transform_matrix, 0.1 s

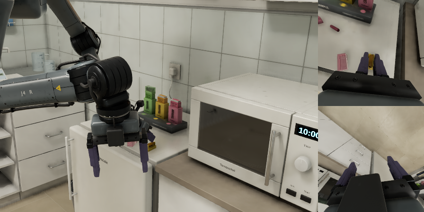R 252 -389 253, 10 7 -99, -98 15 -9, 94. L 445 201 53, 58 45 -68, 61 -79 0, 19. Base. Camera 169 -1051 615, 23 92 -31, 97 -24 2
right matrix: -0.147 -0.984 0.098 0.252 -0.985 0.155 0.074 -0.389 -0.088 -0.086 -0.992 0.253; gripper: 0.094
left matrix: 0.535 0.612 0.582 0.445 0.417 -0.791 0.448 0.201 0.734 0.003 -0.679 0.053; gripper: 0.019
base: 0.000 0.000 0.000

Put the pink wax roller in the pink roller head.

right matrix: -0.148 -0.984 0.098 0.252 -0.985 0.155 0.074 -0.389 -0.088 -0.086 -0.992 0.253
left matrix: 0.467 0.740 0.484 0.443 0.520 -0.672 0.527 0.228 0.715 0.005 -0.699 0.066; gripper: 0.026
